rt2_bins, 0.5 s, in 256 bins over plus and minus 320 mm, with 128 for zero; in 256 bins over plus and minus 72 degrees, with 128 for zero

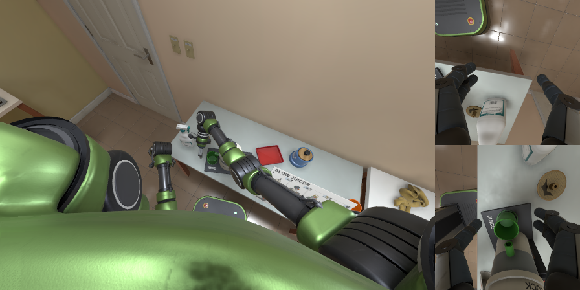R 439 186 145, -1 6 -100, 100 0 -1, 89, tips 0 -54 145, 12 52 147, -12 53 147. L 319 400 124, 0 0 -100, 15 99 0, 103, tips 0 60 146, 12 -60 147, -12 -60 147. Base. Camera 93 18 964, 43 10 -90, 22 -97 0

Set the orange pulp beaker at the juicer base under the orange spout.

0 153 88 150 134 147 63 69 128 128 128 128 128 128 128 128 128 128 128 128 128 128 128 46 128 128 128 128 128 128 128 128 128 128 128 128
